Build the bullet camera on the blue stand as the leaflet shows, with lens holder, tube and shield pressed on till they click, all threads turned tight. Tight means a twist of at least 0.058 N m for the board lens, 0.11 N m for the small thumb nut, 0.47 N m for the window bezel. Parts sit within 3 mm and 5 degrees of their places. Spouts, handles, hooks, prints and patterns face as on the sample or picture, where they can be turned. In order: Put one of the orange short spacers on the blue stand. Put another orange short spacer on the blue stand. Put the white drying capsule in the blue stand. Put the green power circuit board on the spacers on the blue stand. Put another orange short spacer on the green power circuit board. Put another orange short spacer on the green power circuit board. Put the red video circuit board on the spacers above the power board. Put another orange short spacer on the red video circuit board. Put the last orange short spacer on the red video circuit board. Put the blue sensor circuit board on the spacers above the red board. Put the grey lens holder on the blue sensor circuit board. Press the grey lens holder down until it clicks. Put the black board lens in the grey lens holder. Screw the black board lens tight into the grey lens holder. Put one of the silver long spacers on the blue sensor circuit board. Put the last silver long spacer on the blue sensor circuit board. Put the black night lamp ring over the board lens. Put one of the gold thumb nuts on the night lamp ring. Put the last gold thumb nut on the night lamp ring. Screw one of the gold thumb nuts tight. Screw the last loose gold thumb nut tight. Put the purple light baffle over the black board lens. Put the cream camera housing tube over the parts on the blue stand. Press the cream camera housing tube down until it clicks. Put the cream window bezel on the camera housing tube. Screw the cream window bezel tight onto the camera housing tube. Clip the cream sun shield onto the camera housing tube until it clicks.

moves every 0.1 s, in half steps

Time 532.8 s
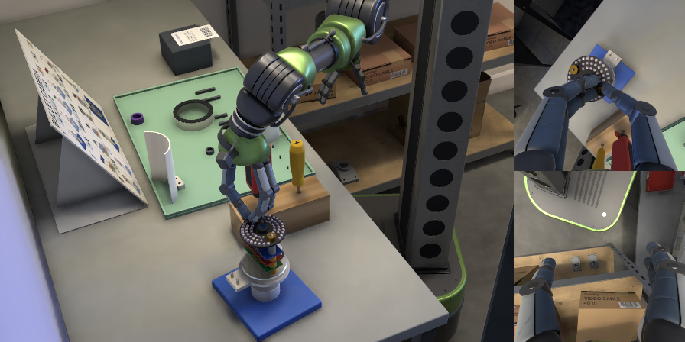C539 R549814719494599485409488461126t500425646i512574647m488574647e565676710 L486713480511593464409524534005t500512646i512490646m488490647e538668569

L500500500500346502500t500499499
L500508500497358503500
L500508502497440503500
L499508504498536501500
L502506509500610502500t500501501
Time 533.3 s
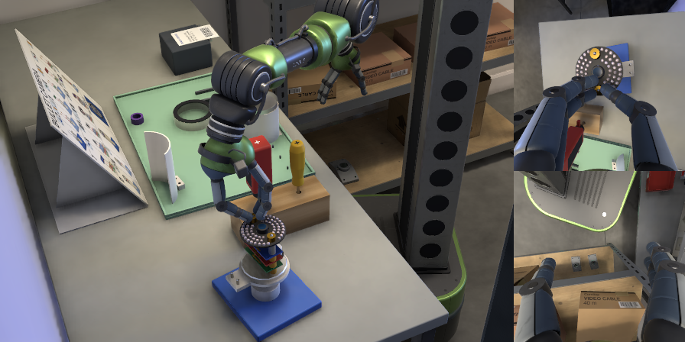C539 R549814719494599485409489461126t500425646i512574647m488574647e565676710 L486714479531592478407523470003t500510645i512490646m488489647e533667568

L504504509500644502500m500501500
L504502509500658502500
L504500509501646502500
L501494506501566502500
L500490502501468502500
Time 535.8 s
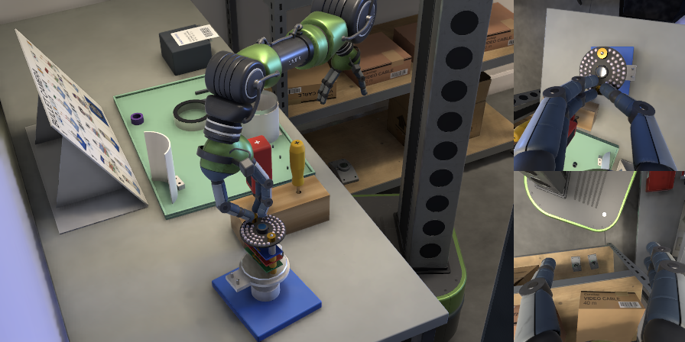C539 R549814719494599485409489461126t500425646i512574647m488574647e565676710 L486713480534593485417523449002t500510645i512490646m488490647e532666567

hold
hold
hold
L502504500
L502508500500506500500
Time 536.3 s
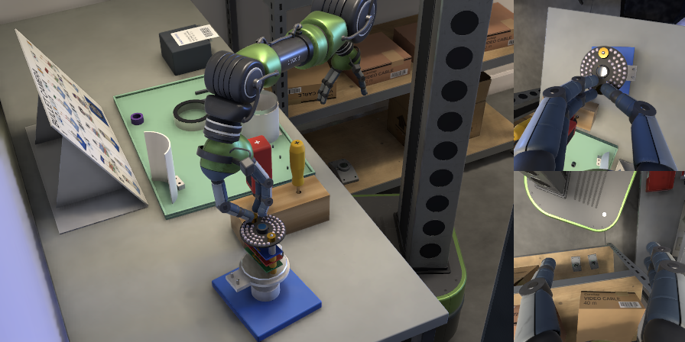C539 R549814719494599485409488461126t500425646i512574647m488574647e565676710 L486713480535593485417523449003t500511645i512490646m488490647e531666567

L501510502500548500500
L503508507500596500500
L502506509500634500500t500501501m500500499
L502506509500652500500
L504504509502660500500t500501501
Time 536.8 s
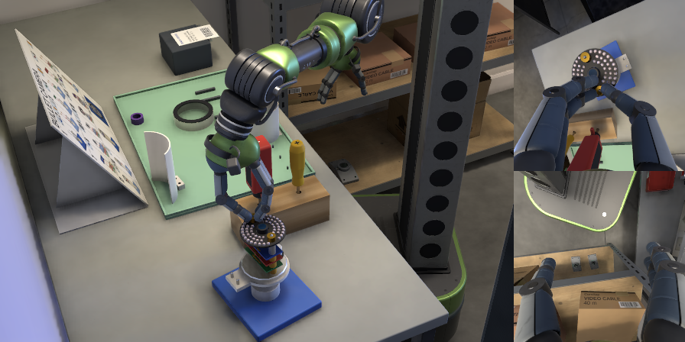C539 R549814719494599485409488461126t500425646i512574647m488574647e565676710 L486714480521592468403524505004t500511645i512490646m488490647e536668570

L504500509501646502500
L503496507501564502500
L501490502501468502500
L500490500502392500500
L499492498500356500500
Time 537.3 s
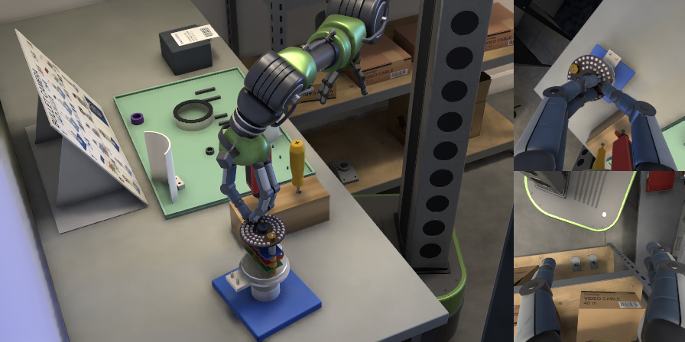C539 R549814719494599485409488461126t500425646i512574647m488574647e565676710 L486713480511593464409524534005t500512646i512490646m488490646e538669569

L500500498500344502500
L500508498497358503500
L500510500497440503500
L499510504498536501500
L502508509500610500500
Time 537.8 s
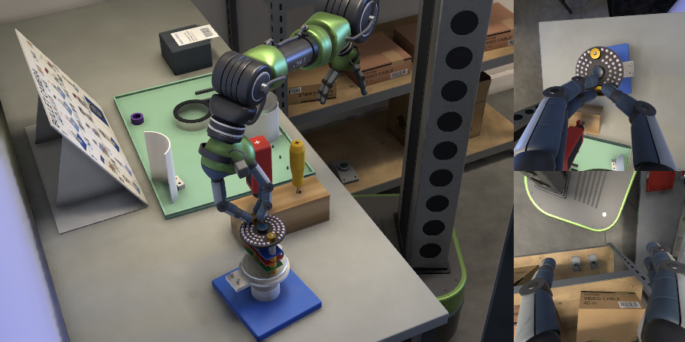C539 R549814719494599485409489461126t500425646i512574647m488574647e565676710 L486714479531593478408523470005t500512646i512490646m488489646e534667568

L504504511500646500500m500501500
L504502509500658502500t500499499
L504498509501646502500
L501492506501564504500t500498499
L499488504501468502500t500497499
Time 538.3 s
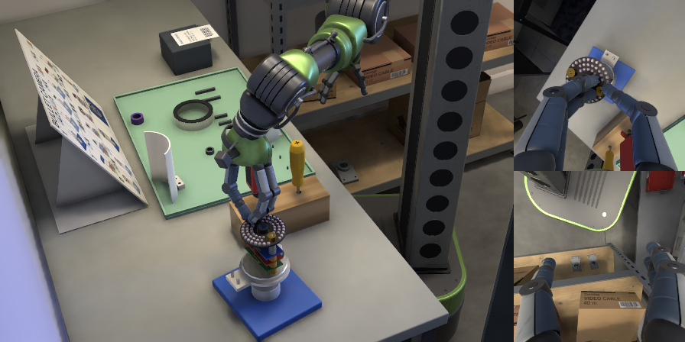C539 R549814719494599485409488461126t500425646i512574647m488574647e565676710 L486714480502592462419524554006t500513646i512490646m488489647e538668568

L500488500501394502500m500502500
L498490500500358502500
L500498500500346502500t500498500m500501500
L500506500498358501500t500499500m500499500
L498510500498440501500t500500501m500499500
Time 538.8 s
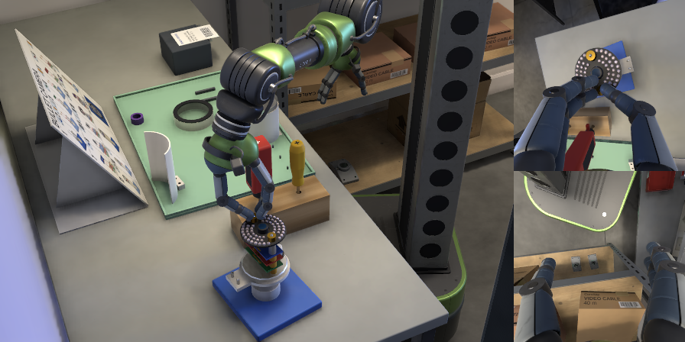C539 R549814719494599485409488461126t500425646i512574647m488574647e565676710 L486713480530593477407524473002t500510645i512490646m488491647e534667568

L499510504498534501500
L503508507500610502500t500502501
L506504510500646502500t500503501m500501500
L506502510501658502500
L504500509501646502500m500501500
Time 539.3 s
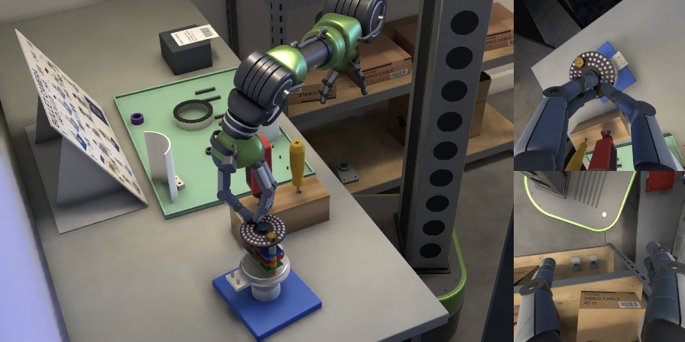C539 R549814719494599485409488461126t500425646i512574647m488574647e565676710 L486714480514592464407524526004t500511646i512490646m488490647e537669569

L501496506501564502500
L499490504501468502500t500501500
L498490501501394502500
L498492500500358502500
L500500500500346502500
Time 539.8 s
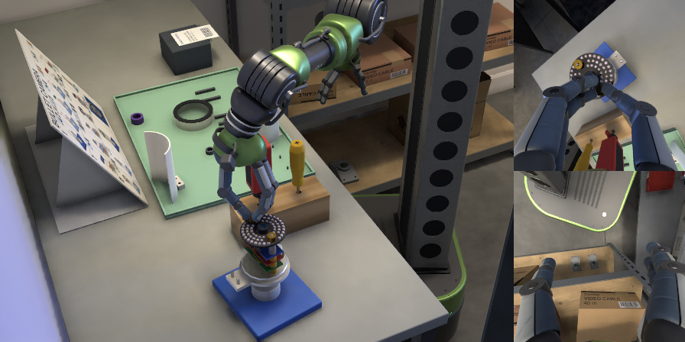C539 R549814719494599485409488461126t500425646i512574647m488574647e565676710 L486713480518593467404524514005t500512646i512490646m488490647e537668569

L500506500498358501500t500499500
L500508502497440503500
L499508504498536501500
L503506507500610502500
L504504509500644500500
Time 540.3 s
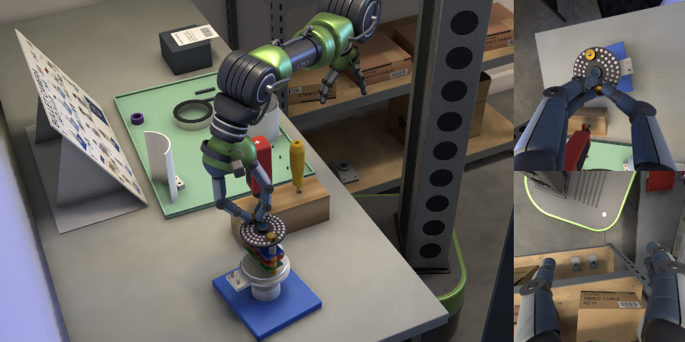C539 R549814719494599485409488461126t500425646i512574647m488574647e565676710 L486714480527592473404524486005t500512646i512490646m488489647e535668569

L504502509500658502500t500499500
L504498509501646502500
L501494506501564502500
L500488502501468502500t500498499
L500488500501394502500t500498499m500502500
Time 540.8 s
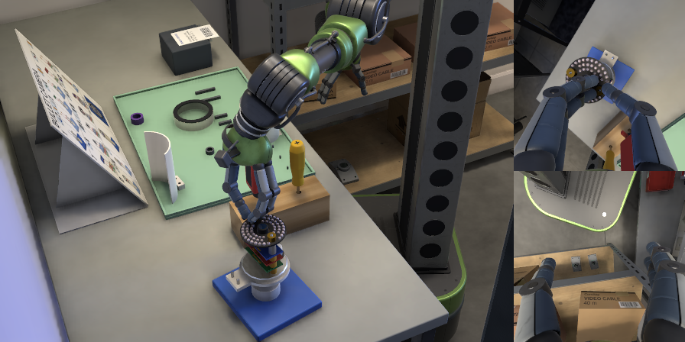C539 R549814719494599485409488461126t500425646i512574647m488574647e565676710 L486714480504593462416524548005t500512646i512490646m488489647e538668568

L500490498500358502500
L502494500500346502500t500498499m500501500
L502498500498350501500t500499500m500499500
L500498500497390503500t500500501m500499500
hold
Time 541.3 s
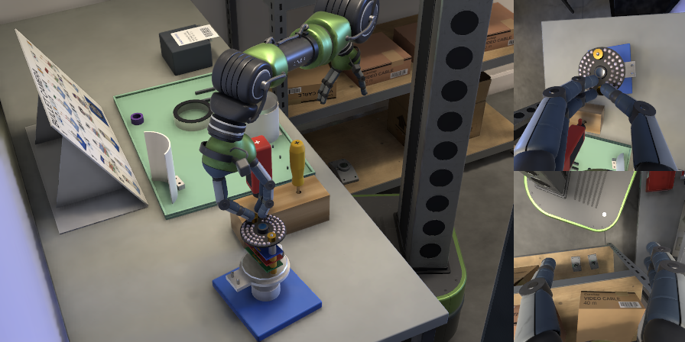C539 R549814719494599485409488461126t500425646i512574647m488574647e565676710 L487713480534593482413524458003t500510645i512490646m488490647e532667568

L501498502498474501500t500501500
hold
hold
hold
hold
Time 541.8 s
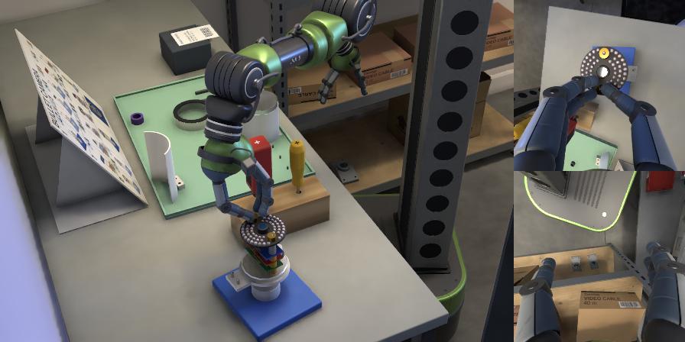C539 R549814719494599485409488461126t500425646i512574647m488574647e565676710 L487713480535593485418523448004t500511645i512490646m488490647e531666567

L500504500
L500508500500506500500
L500510502500548500500
L501508506500596500500
L500506508500634500500
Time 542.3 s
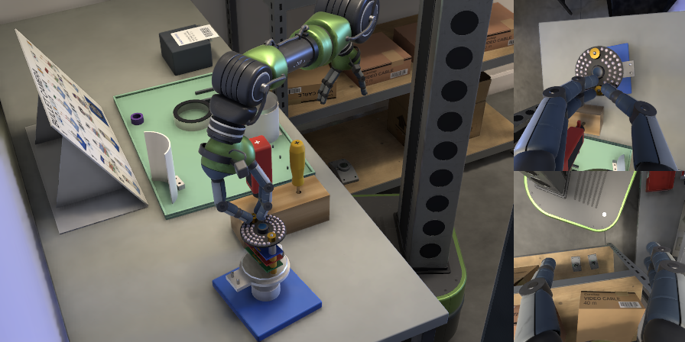C539 R549814719494599485409488461126t500425646i512574647m488574647e565676710 L486714480530592476406524474005t500511645i512490646m488489647e533667568

L500504508500652502500
L503502507501658502500m500502499
L503498507501646502500
L501492504501564502500
L500488502500468502500
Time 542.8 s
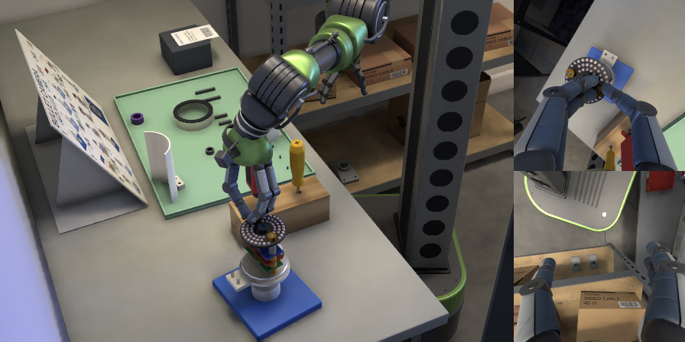C539 R549814719494599485409488461126t500425646i512574647m488574647e565676710 L486714480502593462418523552005t500512645i512490646m488489646e538668568

L499488498500392502500t500499500m500502499
L499492498500356502500t500498500m500502500
L500500500500346502500m500501500
L500506500498358501500m500500501
L498508500498440501500t500501500m500499500
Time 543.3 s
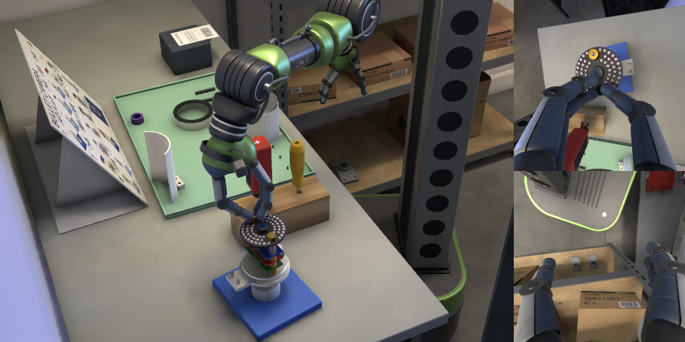C539 R549814719494599485409488461126t500425646i512574647m488574647e565676710 L486714480532592480409524465003t500510645i512490646m488490647e534667568

L499510504498534501500t500501500
L501508506500610502500
L504504509500646502500
L504500507500658502500m500502500
L502498509501646502500t500499500
